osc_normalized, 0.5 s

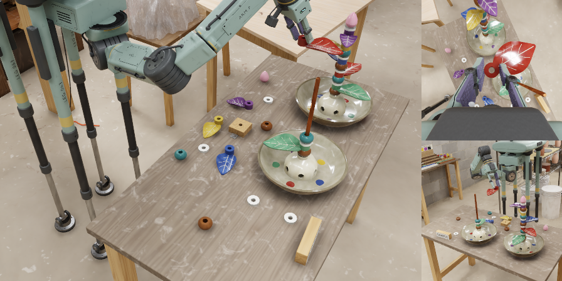R 768 227 401, 20 46 -86, 91 -42 -1, 31. Base. Camera 1155 -851 998, -40 63 -67, 84 55 0

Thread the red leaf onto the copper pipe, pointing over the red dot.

[0.459, -0.523, 0.061, -0.016, 0.001, -0.502, 0.64, 0.000, 0.000, 0.000]
